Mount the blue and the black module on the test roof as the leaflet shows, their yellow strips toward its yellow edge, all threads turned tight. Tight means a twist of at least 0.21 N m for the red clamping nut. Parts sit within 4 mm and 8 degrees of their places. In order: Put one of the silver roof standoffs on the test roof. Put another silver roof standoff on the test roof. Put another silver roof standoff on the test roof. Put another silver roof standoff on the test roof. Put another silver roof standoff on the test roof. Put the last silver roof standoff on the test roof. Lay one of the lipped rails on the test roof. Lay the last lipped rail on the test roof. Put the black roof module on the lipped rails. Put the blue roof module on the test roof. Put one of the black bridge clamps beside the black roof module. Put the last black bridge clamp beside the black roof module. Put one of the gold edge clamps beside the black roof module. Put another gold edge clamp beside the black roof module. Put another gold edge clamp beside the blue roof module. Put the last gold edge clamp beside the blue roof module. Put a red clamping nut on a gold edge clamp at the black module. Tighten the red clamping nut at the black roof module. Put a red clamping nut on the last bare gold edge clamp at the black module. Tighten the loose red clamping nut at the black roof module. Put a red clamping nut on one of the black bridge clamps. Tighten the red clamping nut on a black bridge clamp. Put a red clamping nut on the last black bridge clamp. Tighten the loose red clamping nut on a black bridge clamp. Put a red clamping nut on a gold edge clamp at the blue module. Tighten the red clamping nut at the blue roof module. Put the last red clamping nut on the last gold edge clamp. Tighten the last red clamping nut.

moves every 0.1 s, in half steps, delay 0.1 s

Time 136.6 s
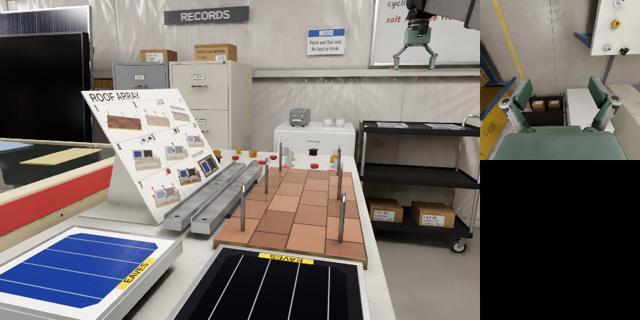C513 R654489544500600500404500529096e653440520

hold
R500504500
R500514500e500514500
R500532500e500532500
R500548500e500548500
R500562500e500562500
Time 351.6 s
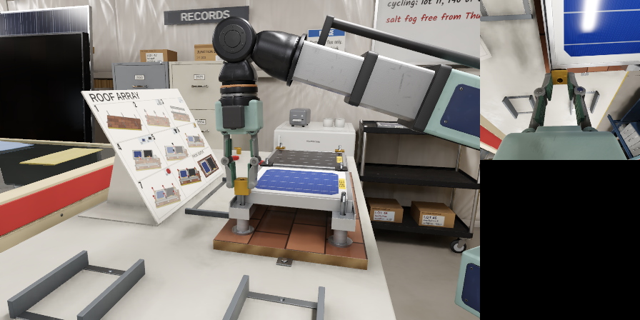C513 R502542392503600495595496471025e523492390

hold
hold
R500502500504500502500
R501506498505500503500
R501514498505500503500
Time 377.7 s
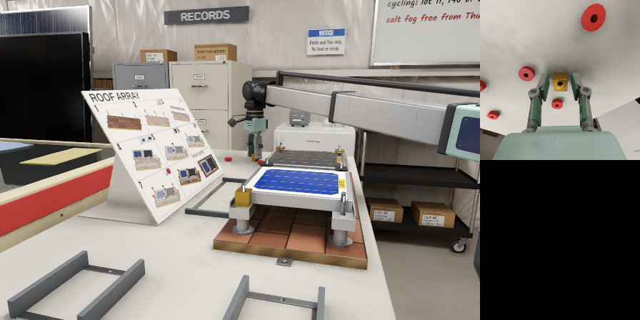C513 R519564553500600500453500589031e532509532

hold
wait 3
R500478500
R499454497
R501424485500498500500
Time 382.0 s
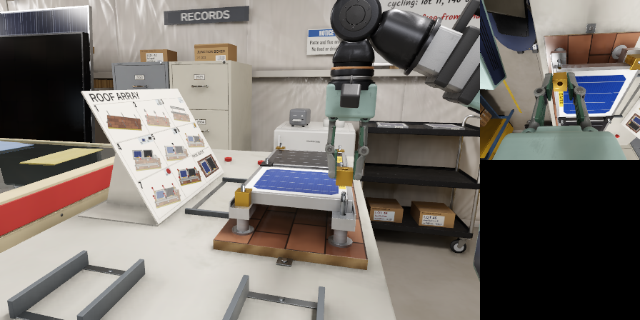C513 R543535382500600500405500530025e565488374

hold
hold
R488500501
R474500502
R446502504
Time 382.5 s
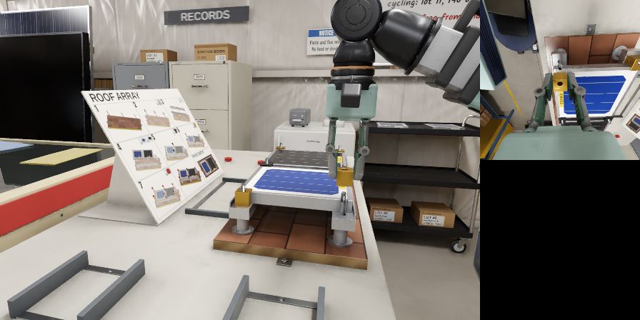C513 R543535382500600500405500530025e565488374

R424502508
R410502510
R410504510
R427514507
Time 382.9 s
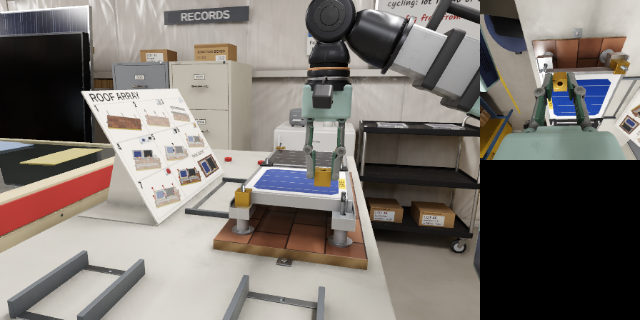C513 R533535383500600500404500530025e554488376

R446524504
R470530502
R487528503
R497522501
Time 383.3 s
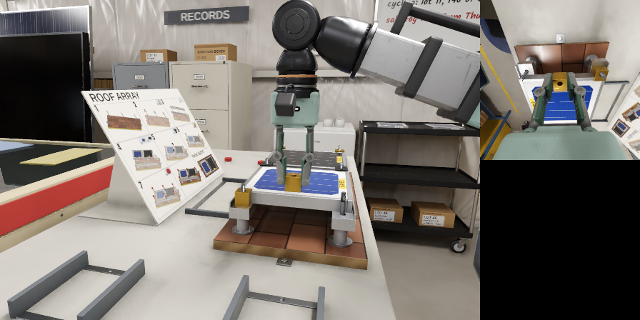C513 R522538384500600500405500530025e544490377

R500516500
hold
R500504500
hold
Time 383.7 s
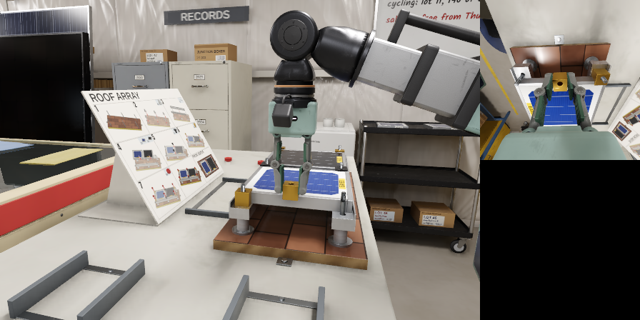C513 R522541384500600500405500530025e544493377

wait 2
R500504500
R500508500
R501508503
R501506507
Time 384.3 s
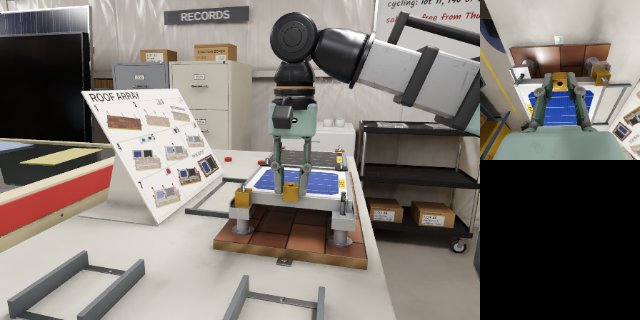C513 R522542384500600500405500530025e544493377

R502502510
R503500508
R502500505
hold
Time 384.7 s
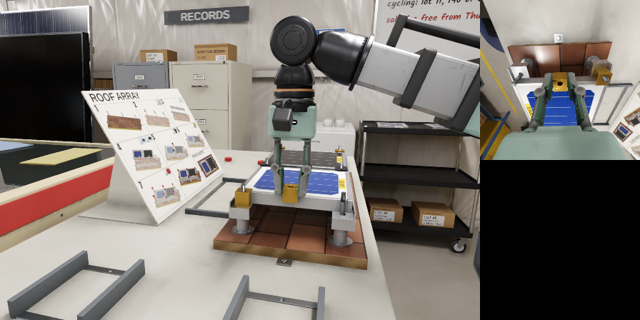C513 R522543386500600500405500530025e545494378

hold
hold
R498496495
R497490489
R497472489
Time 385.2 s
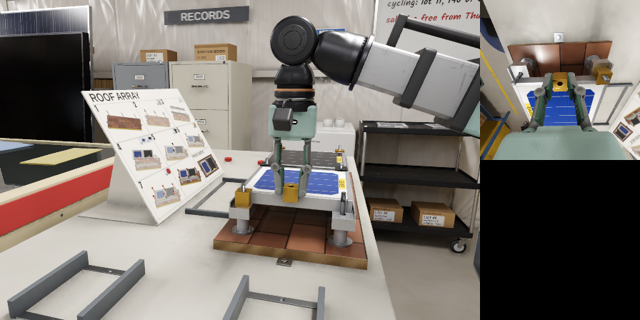C513 R522543385500600500405500530025e545494378

R501458494
R513454497
R529460497
R555476494
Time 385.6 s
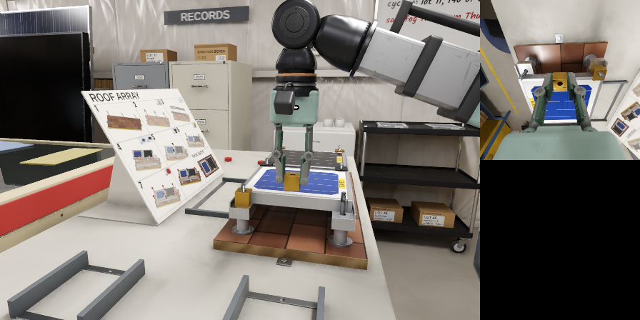C513 R523536384500600500405500530025e545489377

R576490492
R590500490
R588504491
R571504494
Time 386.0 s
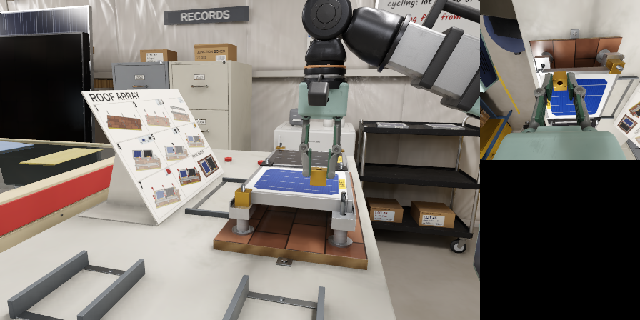C513 R535534383499600500404499530025e555487376

R547502495
R526500498
R514500498
hold
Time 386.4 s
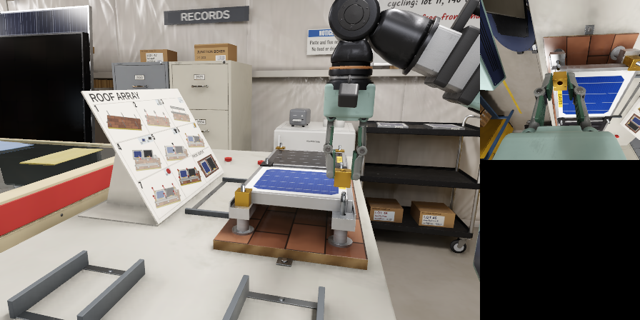C513 R543535382500600500405500530025e564488374

hold
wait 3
R498500495
R495500488
R495500484
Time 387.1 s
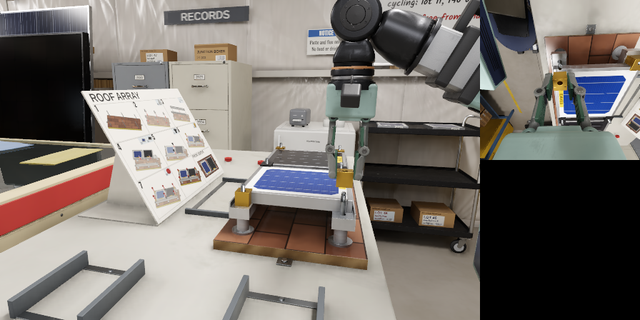C513 R543535382500600500405500530025e565488374

R495500484
R497502489
R498506495
R499508497
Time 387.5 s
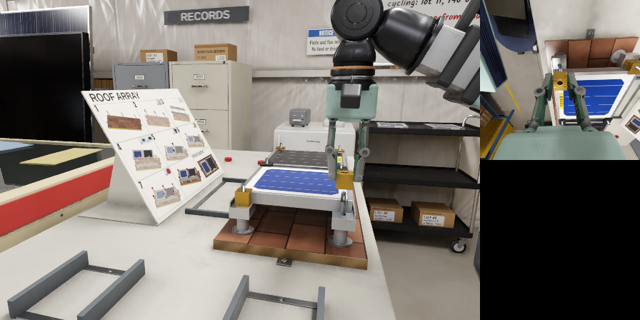C513 R543535380500600500405500530025e564488372

R500510500
R500510500
R500510500
R498510499502500496500
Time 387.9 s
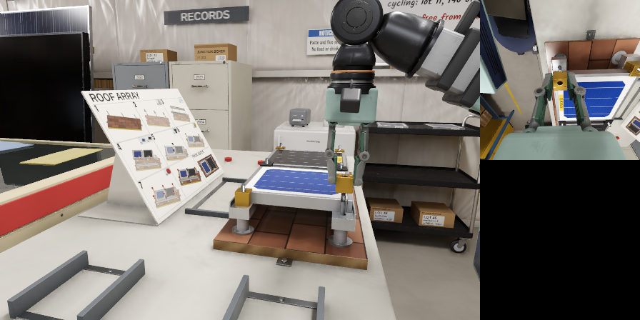C513 R542536379500600500405500530025e564490372

R496510498504500493500
R495512497503500490500
R495512497503500490500
R496512498
